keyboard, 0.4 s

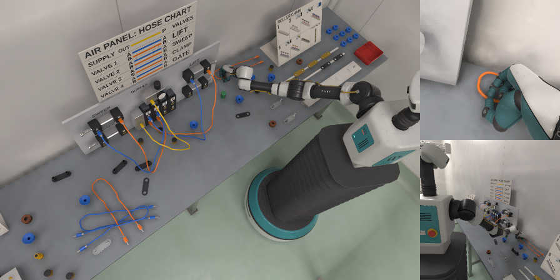R 237 1445 1116, -28 96 -3, -40 -9 91, 0, tips 18 36 105, 20 51 107, 7 44 66, -10 40 59, -21 41 53. Base. Camera 2301, 10 90 43, 99 -11 0

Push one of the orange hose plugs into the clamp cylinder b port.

> r4 middle 0 1 -1 little 0 0 -1
